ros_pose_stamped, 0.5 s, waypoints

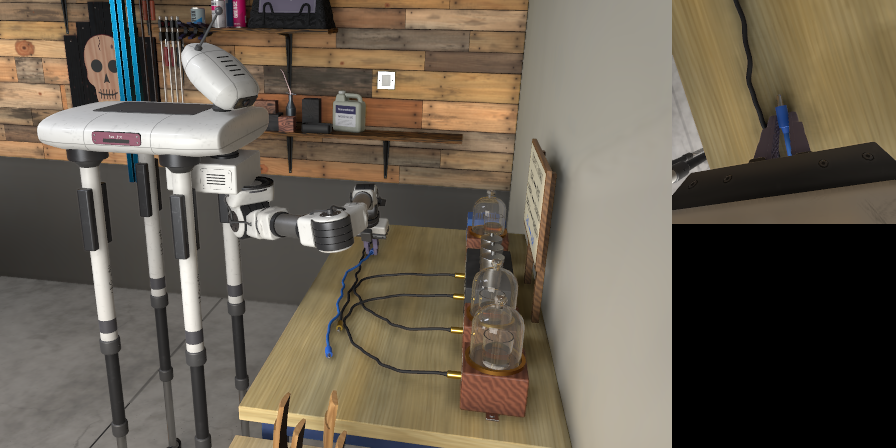R 553 232 16, 4 39 -92, 100 -10 1, 15. Base. Camera 822 -1597 728, -20 93 -32, 98 21 1
pose: {position: {x: 0.5525, y: 0.2324, z: 0.0159}, orientation: {x: -0.725, y: -0.659, z: -0.152, w: 0.134}}
gripper: {position: 0.0146}
base: {forward: 0.0000, left: 0.0000, turn_left: 0.000}

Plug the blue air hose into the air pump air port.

pose: {position: {x: 0.5587, y: 0.2397, z: 0.0489}, orientation: {x: -0.736, y: -0.646, z: -0.154, w: 0.132}}
gripper: {position: 0.0000}
base: {forward: -0.0001, left: 0.0000, turn_left: 0.000}
